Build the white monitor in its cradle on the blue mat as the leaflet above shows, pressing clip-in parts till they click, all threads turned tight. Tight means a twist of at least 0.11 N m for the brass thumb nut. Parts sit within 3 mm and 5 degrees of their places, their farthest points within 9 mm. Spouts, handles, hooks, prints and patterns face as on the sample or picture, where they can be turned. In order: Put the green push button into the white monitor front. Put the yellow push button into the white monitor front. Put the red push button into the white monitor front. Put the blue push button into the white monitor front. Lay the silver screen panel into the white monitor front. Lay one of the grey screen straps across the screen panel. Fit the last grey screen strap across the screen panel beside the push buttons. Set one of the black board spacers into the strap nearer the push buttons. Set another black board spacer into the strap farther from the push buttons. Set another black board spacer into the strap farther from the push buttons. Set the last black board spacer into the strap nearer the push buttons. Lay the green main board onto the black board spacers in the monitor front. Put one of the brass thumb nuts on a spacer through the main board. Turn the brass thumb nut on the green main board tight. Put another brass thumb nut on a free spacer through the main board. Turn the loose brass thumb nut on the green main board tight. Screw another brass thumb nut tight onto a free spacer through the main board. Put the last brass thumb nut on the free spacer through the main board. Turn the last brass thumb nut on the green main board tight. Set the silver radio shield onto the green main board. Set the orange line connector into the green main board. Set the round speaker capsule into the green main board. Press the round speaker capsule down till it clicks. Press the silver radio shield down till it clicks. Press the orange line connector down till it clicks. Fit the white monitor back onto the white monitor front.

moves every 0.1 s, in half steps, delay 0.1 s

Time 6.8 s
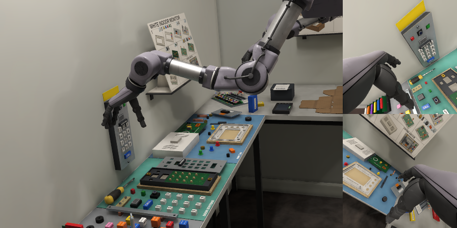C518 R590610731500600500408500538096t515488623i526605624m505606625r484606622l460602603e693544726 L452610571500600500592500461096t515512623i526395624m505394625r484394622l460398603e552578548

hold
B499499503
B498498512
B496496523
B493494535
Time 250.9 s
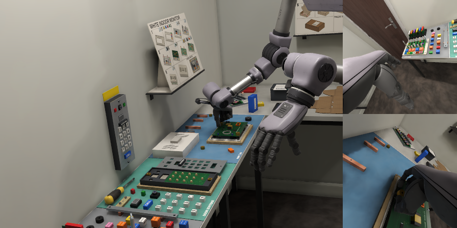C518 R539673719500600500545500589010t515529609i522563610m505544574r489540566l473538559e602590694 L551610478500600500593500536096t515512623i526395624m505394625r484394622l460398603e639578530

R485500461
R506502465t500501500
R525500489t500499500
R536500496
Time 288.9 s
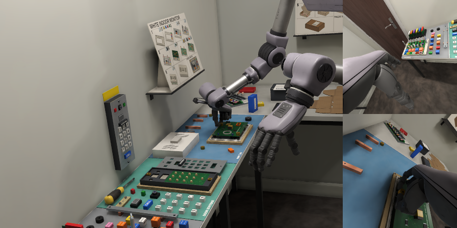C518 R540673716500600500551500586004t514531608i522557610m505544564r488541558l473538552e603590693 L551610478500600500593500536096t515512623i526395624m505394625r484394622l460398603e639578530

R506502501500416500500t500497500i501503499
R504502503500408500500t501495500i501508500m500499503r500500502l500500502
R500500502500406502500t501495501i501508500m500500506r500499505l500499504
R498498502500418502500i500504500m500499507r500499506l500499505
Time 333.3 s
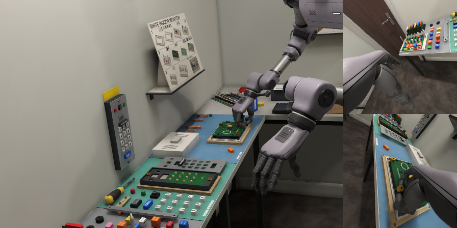C518 R566673710500600500414500450009t516530608i522565610m505543574r489540566l473538559e648576741 L551625478500600500593500536096t515512623i526395624m505394625r484394622l460398603e639593530

R471502477i500497499
R484500470
R511498476
R525500477i500501500
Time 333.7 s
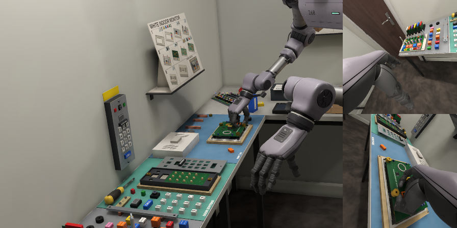C518 R564673706500600501414500450009t513529608i522562609m505543574r489540566l473538559e648579737 L551625478500600500593500536096t515512623i526395624m505394625r484394622l460398603e639593530

R521502469t502501500
R525500491t503502500
R531500521
R514500533t501501500
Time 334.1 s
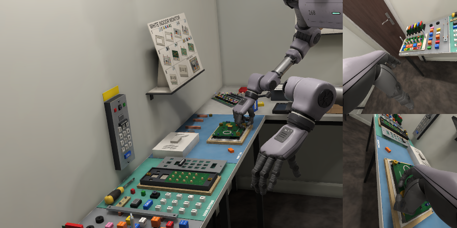C518 R569673704500600500413500450008t516530609i522563610m505543574r489540566l473538559e653578736 L551625478500600500593500536096t515512623i526395624m505394625r484394622l460398603e639593530

R487500524
R475500523t499500500
R476498533i500498500
R473500513
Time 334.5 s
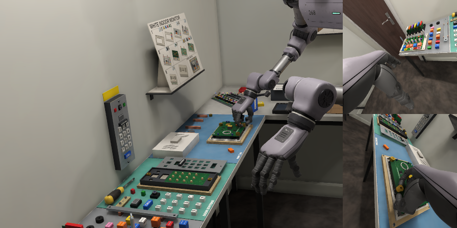C518 R566673709500600500414500450009t516530609i523565610m505543574r489540566l473538559e648576741 L551625478500600500593500536096t515512623i526395624m505394625r484394622l460398603e639593530

R469502479i500496499
R484500470
R512498478i500501500
R521500491
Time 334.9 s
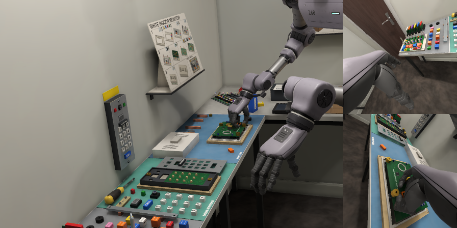C518 R564673706500600501414500450008t513529609i522562609m505543574r489540566l473538559e648579738 L551625478500600500593500536096t515512623i526395624m505394625r484394622l460398603e639593530

hold
R500500496t502501499
Rt502501499
R501500494t502501499
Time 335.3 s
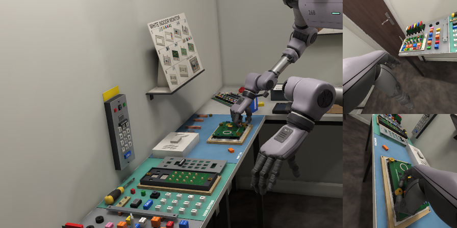C518 R565673705500600500413500450009t515529609i522563610m505543574r489540566l473538559e649579737 L551625478500600500593500536096t515512623i526395624m505394625r484394622l460398603e639593530

R504500483t502502499
R509500475
R523500493t502503499
R531500522
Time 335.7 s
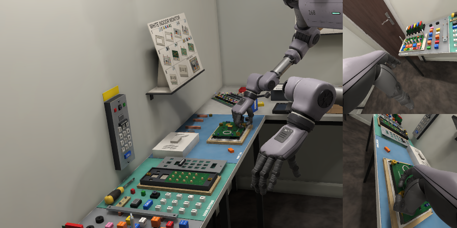C518 R567673702500600500413500450008t516530608i522563610m505543574r489540566l473538559e652580735 L551625477500600500593500536096t515512623i526395624m505394625r484394622l460398603e639593530

R514500535t500501500
R487500524t499499501
R473500525
R470498538
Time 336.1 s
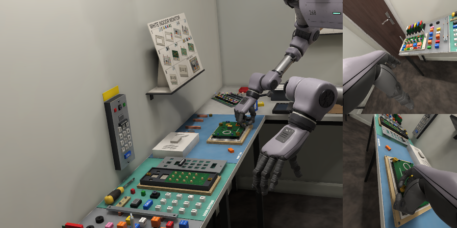C518 R569673705500600499414499450008t516530608i522564610m505543574r489540566l473538559e650576739 L552624476500600500593500536096t515512623i526395624m505394625r484394622l460398603e639593530

R463498525
R468502484
R486502467
R512500478
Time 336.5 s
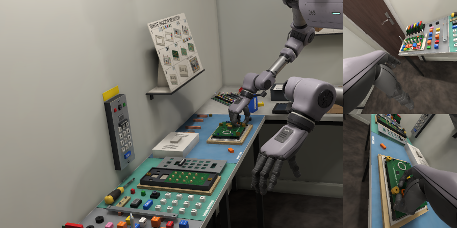C518 R562673706500600500414500450010t515528609i522563609m505543574r489540566l473538559e647579738 L551625478500600500593500536096t515512623i526395624m505394625r484394622l460398603e639593530

R525500477
R522500469t502502499
R527500491t502503499
R533500520t501503499
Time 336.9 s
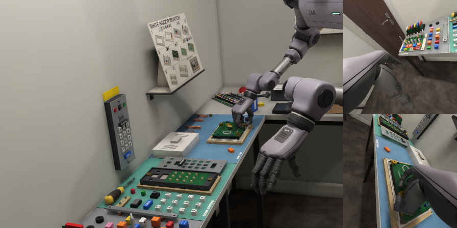C518 R568673702500600500413500450008t516530608i522563609m505543574r489540566l473538559e652579735 L551624477500600500593500536096t515512623i526395624m505394625r484394622l460398603e639593530

R514500533t500501500
R485500524
R473500525t500499500
R470498538
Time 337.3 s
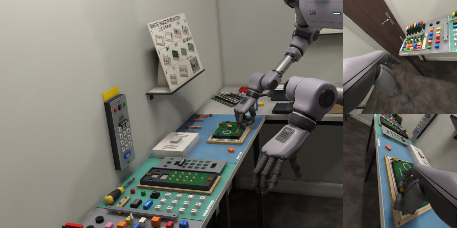C518 R569673705500600499413500450006t516530608i522560608m505543574r489540566l473538559e651576739 L552624476500600500593500536096t515512623i526395624m505394625r484394622l460398603e639593530

R455496526i500503502
R443496511
R496492521500500500500i501505503
Rt496504499i500504502
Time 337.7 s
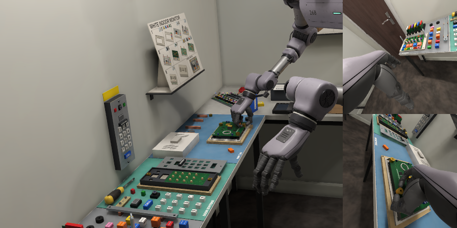C518 R566673707500600500414500450012t521527609i522563610m505543574r489540566l473538559e649577739 L551625478500600500593500536096t515512623i526395624m505394625r484394622l460398603e639593531

Rt494504499i500501500
Rt498501500i499495498
Rt499500500i500494498
R502502500502500500500t500498500i500496498
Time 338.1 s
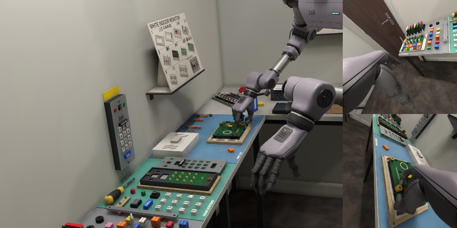C518 R567672707500600499414499450010t515530608i523567611m505543574r489540566l473538559e650576740 L551625478500600500593500536096t515512623i526395624m505394625r484394622l460398603e639593531

R500502496i499495498
R499502494502502500500
R497504492
R497504492500484500500
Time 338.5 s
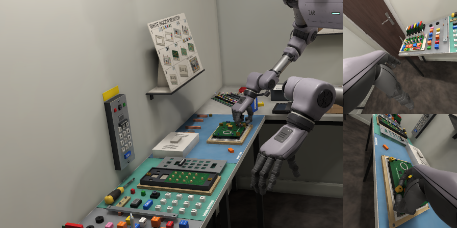C518 R567673706500600500413500450010t515528608i522564610m505543574r489540566l473538559e650577738 L551625478500600500593500536096t515512623i526395624m505394625r484394622l460398603e639593530

R497502494500454500500i500498499
R498500500500432500500
R500500500500422498500i500501500
R500498498500422498500
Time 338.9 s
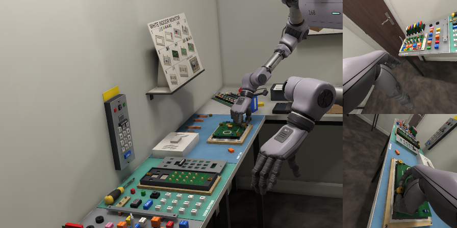C518 R567673706500600501442501419009t516529608i522563609m505543574r489540566l473538559e638573747 L551625478500600500593500536096t515512623i526395624m505394625r484394622l460398603e639593531

R500498496498420498500i500501501
R500498496498436500500i500501501
R500498498498464500500
R502500500
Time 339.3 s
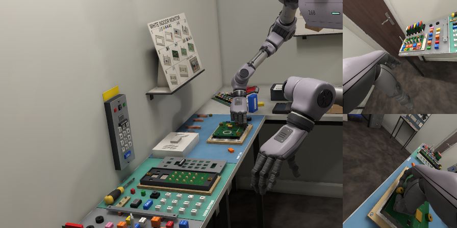C518 R566673705499600500482500402010t515528608i522564610m505543574r489540566l473538559e627572749 L551625478500600500593500536096t515512623i526395624m505394625r484394622l460398603e639593531

hold
hold
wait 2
R500500498
hold
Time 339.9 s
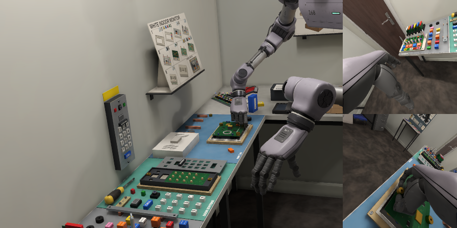C518 R567673705500600500483500402010t515528608i522564610m505543574r489540566l473538559e627572748 L551625478500600500593500536096t515512623i526395624m505394625r484394622l460398603e639593530

hold
hold
Rt500498500i500502500
hold
Ri500502500
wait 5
R498500498t500504500i500497500
R496500498500502500500t500506500i499495500
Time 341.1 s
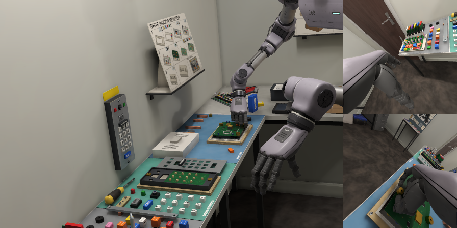C518 R567673705500600500483500402013t515527608i523567610m505543574r489540566l473538559e627573748 L551625478500600500593500536096t515512623i526395624m505394625r484394622l460398603e639593530

Rt500505500i499495500
R500500500500506500500i499495500
R500500500500518500500t500496500i499495500
R500500500500532500500t500496500i499495500
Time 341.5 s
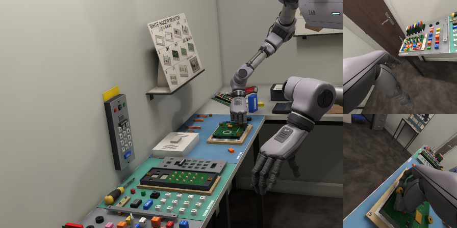C518 R566673705500600500479500402006t515531609i522560610m505543574r489540566l473538559e628572748 L551625478500600500593500536096t515512623i526395624m505394625r484394622l460398603e639593530

R500502502500552500500t501501499i500497498
R500502504502566500500t501510497i499493495m500500498r500500497l500500498
R502502504502572500500t502516493i499487491m500500497
R500500504500574502500t502517492i499484489m500500497r500500497l500500497
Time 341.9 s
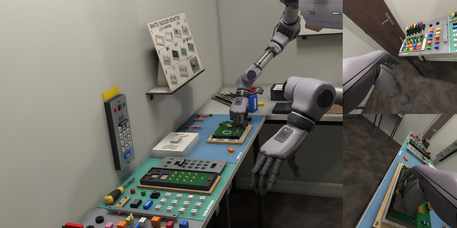C518 R566673705501600501442501419004t515532608i522558609m505543573r489540565l473538558e639574745 L551625478500600500593500536096t515512623i526395624m505394625r484394622l460398603e639593530

R500500504500574502500t503515493i499484490m500500497r500500497
R498500504500572502500t505516492i499483489m500500497r500500497l500500498
R498500504500564502500m500500497r500500497l500500498
R498500504502550500500m500500497r500500497l500500498
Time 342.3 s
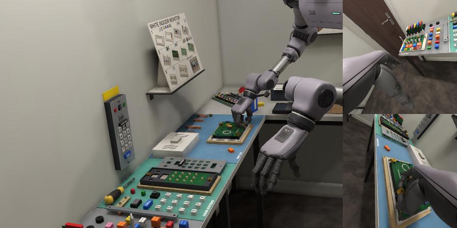C518 R566673705500600500409500459003t512533607i522558609m505543569r489540561l473538556e653580734 L551625477500600500593500536096t515512623i526395624m505394625r484394622l460398603e639593530

R498500504502528500500m500500497l500501498
Rm500500497r500501497l500501498
hold
Rm500501498l500501498
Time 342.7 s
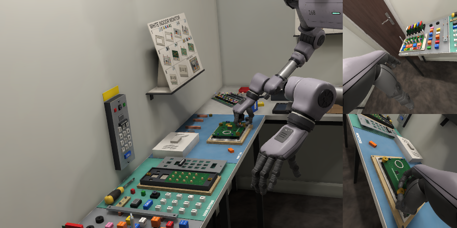C518 R566673705500600500403500476003t513533608i522558609m505543565r488541557l473539553e656582730 L551625478500600500593500536096t515512623i526395624m505394625r484394622l460398603e639593530

R500500504500504500500r500501499
R500500504500518500500
R500500504502530500500
R500500504502532500500
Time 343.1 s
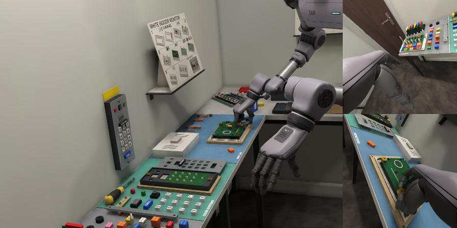C518 R566673705499600500401499484003t512533608i522558610m505544563r488542556l472540551e657583728 L551625477500600500593500536096t515512623i526395624m505394625r484394622l460398603e639593530

R501500506500528500500
R501500506500516498500t509516492m500501499r500501500l500501499
hold
hold
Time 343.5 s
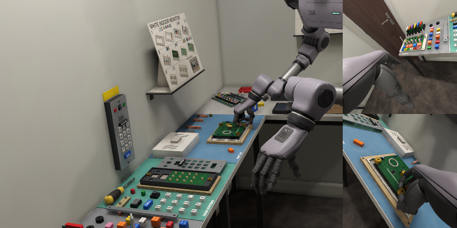C518 R566673705500600500400500499003t511533608i522558609m505545563r488542556l472540551e658585725 L551625477500600500593500536096t515512623i526395624m505394625r484394622l460398603e639593530

R501500506502500500500t507512494i499487492
R501500506502494500500t502504498i499495497
R499500506502476500500t499500500i500501500
R499500506500456498500t499499500
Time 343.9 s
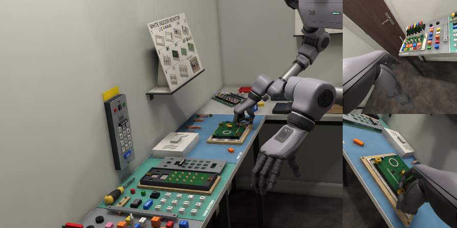C518 R566673705499600500400499495004t511533608i522558609m505545563r488543556l472541550e658584727 L551625477500600500593500536096t515512623i526395624m505394625r484394622l460398603e639593530

R500500504500440498500t500499500i500501500
R498500502500428500500t500498500i500501500
R500500500500422500500t500497500i500503500
R500500500500420498500t501494500i500506500m500499504r500499503l500499503
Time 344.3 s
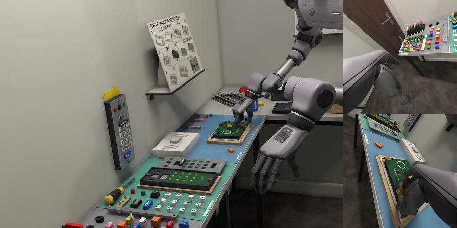C518 R566673706499600500413500452007t511531608i522560609m505545563r488543556l472541550e649578739 L551625478500600500593500536096t515512623i526395624m505394625r484394622l460398603e639593530

R502500498500422498500t503496500i501506500m500499506r500499505l501497505
R500498496498424500500t504497501i500505501m500500506r500499505l501497505
R499498494498430500500t503500501i500504501m500500506r500499505l500499505
R499498494498448498500t502501500i500500501m500499506r500498505l500500504
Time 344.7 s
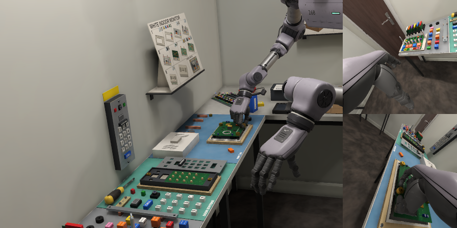C518 R566673706499600501450500413013t514527608i523566609m505545569r488542561l473538556e633572748 L551625478500600500593500536096t515512623i526395624m505394625r484394622l460398603e639593530

Rt501506498i499494498m500499503r500499502l500500502
Rt502511496i499488495m500500498r500500498l500500498
R500498500500498500500t502513495i499488494m500500497
Rt500496502i501505502m500500502r500500502l500500502
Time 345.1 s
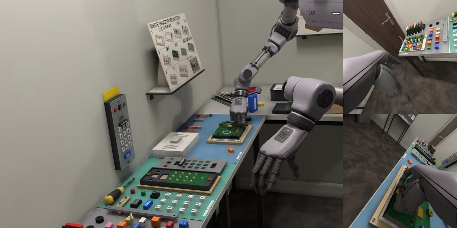C518 R566673705500600500465500406004t516532606i522560607m505544571r489540563l473538557e630572748 L551625478500600500593500536096t515512623i526395624m505394625r484394622l460398603e639593530

Rt500499501i500499501l500500503
R498500498t500506498i499493498m500500501r500500501l500500501
R500502498500502500500t502515493i499484492m500500497r500500497l500500497
R500500498500504500500t502516493i499485492
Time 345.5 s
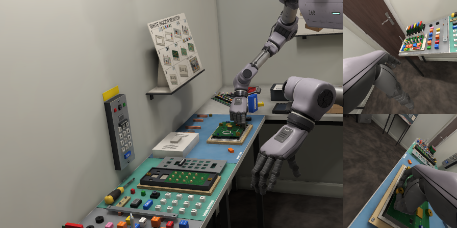C518 R566673705500600500466500406004t516532607i522559608m505544573r489540564l473538558e630572748 L551625478500600500593500536096t515512623i526395624m505394625r484394622l460398603e639593530

R500500500500508500500t503517493i499485492m500500497r500500497
R500500500500518500500m500500497r500500497l500500498
R500502502500534500500t503517492m500500497l500500498
R500502502500552500500i499485491m500500497r500501497l500500498
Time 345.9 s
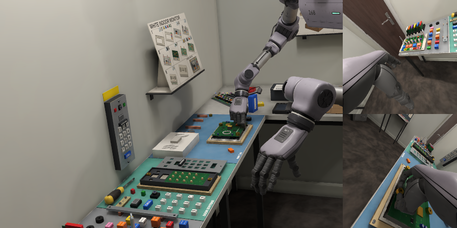C518 R566673705500600500456500410003t514533608i522558608m505544569r489540560l473538555e634572748 L551625478500600500593500536096t515512623i526395624m505394625r484394622l460398603e639593530

R498502504502564500500m500500497r500501497l500501498
R498502504502570500500
R498502504500570500500m500500497r500501498l500501498
R497502504500572502500
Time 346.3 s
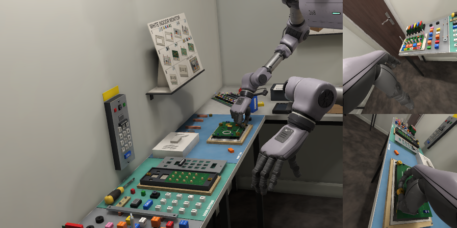C518 R566673705501600500421501439002t509533607i522558609m505544565r488541557l473539553e648577739 L551625477500600500593500536096t515512623i526395624m505394625r484394622l460398603e639593530

R497502504502568502500t511516492i499485491m500501498r500501499l500501499
R495502507502558502500
R495500509502542502500
R495500509502524500500
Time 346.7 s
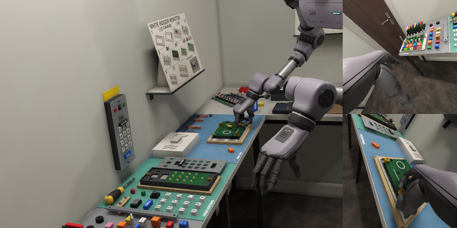C518 R567673704500600499402500480003t513533608i522556608m505545563r488543556l472539551e657583729 L552625477500600500593500536096t515512623i526395624m505394625r484394622l460398603e639593530

Rt504517491l500501499
hold
hold
R495500511502498500500t504516492i499488492
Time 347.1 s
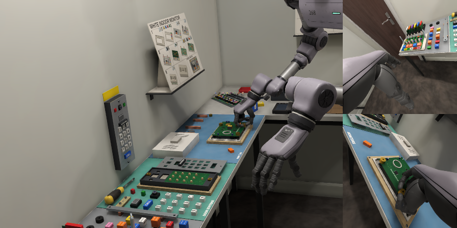C518 R567673704500600500401500486003t513533608i522556608m505545563r488543556l472540551e657583727 L551625477500600500593500536096t515512623i526395624m505394625r484394622l460398603e639593530

R495500511502492500500t504510495i500494495m500499503r500499503l500499503
R495500511502478500500t502501499i500503500m500498507r500498507l501498506
R495500511500460500500t502496500i501508501m500499507r500499507l500499506
R493500509500442498500t502495501i501509502m500500506r500499506l500498506
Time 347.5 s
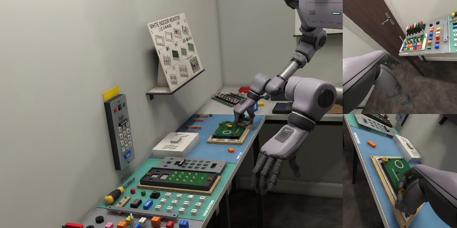C518 R567673705500600500404500471004t515532608i522559608m505543569r489541562l473539556e655582731 L551625477500600500593500536096t515512623i526395624m505394625r484394622l460398603e639593530

R495500505500430498500t501495501i501507502m500501505r500499504
R498500498500420500500t500498501i500502501
R500500498500420500500t499499500
R500500498500422498500m500500501
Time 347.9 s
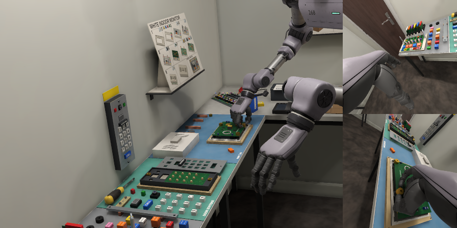C518 R566673705499600501433500426011t516528608i523565609m505544574r489540566l473537559e641575744 L551625478500600500593500536096t515512623i526395624m505394625r484394622l460398603e639593531

R500500498500430498500
R502500498498446498500
R502500498498470498500
Rt500501500
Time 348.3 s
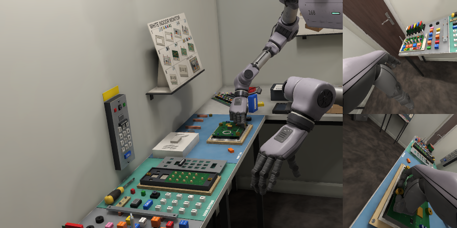C518 R566673705500600500466500406012t515527608i522565610m505544574r489540566l473537559e630572748 L551625478500600500593500536096t515512623i526395624m505394625r484394622l460398603e639593530

hold
hold
R500500500500502500500t500502500i500497500
Rt500504500i499495500
R500500500500502500500t500504500i499495500
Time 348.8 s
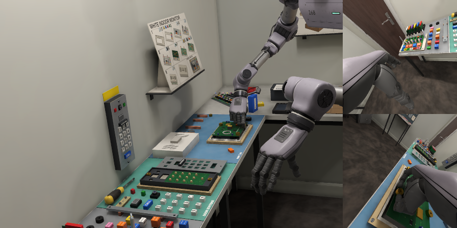C518 R566673705500600500465500406009t515529608i522563610m505544574r489540566l473537559e630572748 L551625478500600500593500536096t515512623i526395624m505394625r484394622l460398603e639593530

R500500500500506500500t500499500i499495500
R500500500500518500500i499495500
R500500500500530500500t501501499i500497498
R500502502500548500500t501510496i499492494m500500498r500501498l500501498
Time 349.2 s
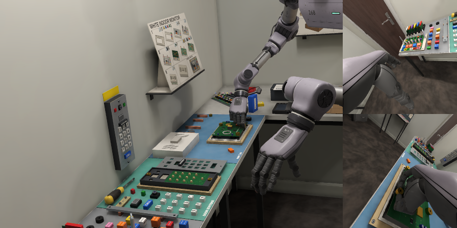C518 R566673705500600500457500410007t515529608i522558610m505544574r489540566l473537559e633572748 L551625478500600500593500536096t515512623i526395624m505394625r484394622l460398603e639593530

R500502504502564500500t502516493i499487491m500500497r500500497l500500497
R502500502502570500500t502517492i499485490m500500497r500500497
R500500504500570502500t504518492i499484490m500500497r500500497l500500498
R500500504500568502500i499483490m500500497r500500497l500500498
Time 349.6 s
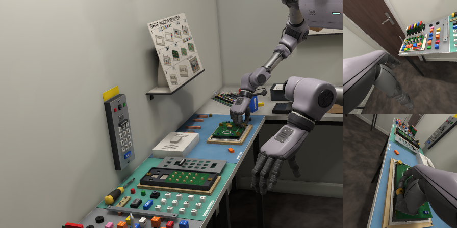C518 R566673705501600500422501438004t511532608i522557609m505544571r489540563l473537557e647577740 L551625477500600500593500536096t515512623i526395624m505394625r484394622l460398603e639593530

R498500504502568502500t509517492m500500497r500500497l500500498
R499500506502560502500m500500497r500501497l500500498
R499502508502548500500
R497502508502526500500t507518491m500500497r500501498l500501498
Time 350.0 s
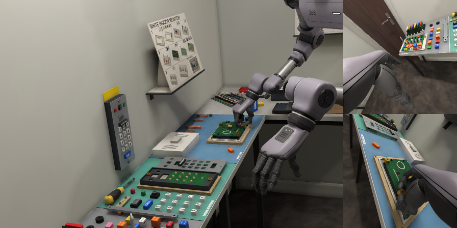C518 R566673704500600500402500479003t512532608i522556609m505544567r488541559l473538554e656583729 L551624477500600500593500536096t515512623i526395624m505394625r484394622l460398603e639593530

hold
Rt508518491m500500497r500501498l500501498
hold
Rt506514494i499488493m500501499
